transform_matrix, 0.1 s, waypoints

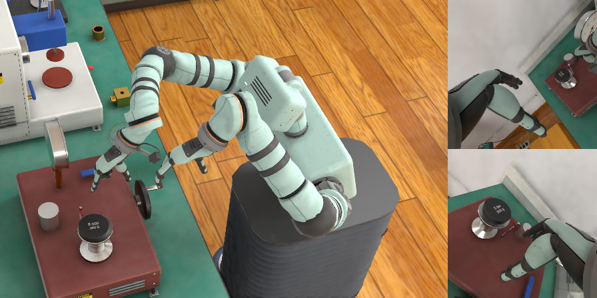R 618 15 232, -5 4 -100, 100 4 -5, 53, tips 13 -6 105, 12 84 105, 6 37 62. L 519 212 467, 0 0 -100, -100 0 0, 81, tips 13 10 103, 18 -89 104, 3 -89 105. Camera 910 1103 1685, -31 -58 -75, -93 36 10
right matrix: -0.034 0.998 -0.054 0.618 0.999 0.036 0.038 0.015 0.040 -0.053 -0.998 0.232; gripper: 0.053; thumb: 0.013 -0.006 0.105; index: 0.012 0.084 0.105; middle: 0.006 0.037 0.062
left matrix: 0.001 -1.000 -0.002 0.519 -1.000 -0.001 0.000 0.212 0.000 0.002 -1.000 0.467; gripper: 0.081; thumb: 0.013 0.010 0.103; index: 0.018 -0.089 0.104; middle: 0.003 -0.089 0.105

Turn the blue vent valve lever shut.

right matrix: -0.033 0.995 -0.097 0.608 0.999 0.035 0.024 -0.025 0.027 -0.096 -0.995 0.209; gripper: 0.052; thumb: 0.012 -0.005 0.105; index: 0.013 0.084 0.105
left matrix: 0.001 -1.000 -0.001 0.519 -1.000 -0.001 0.000 0.212 0.000 0.001 -1.000 0.467
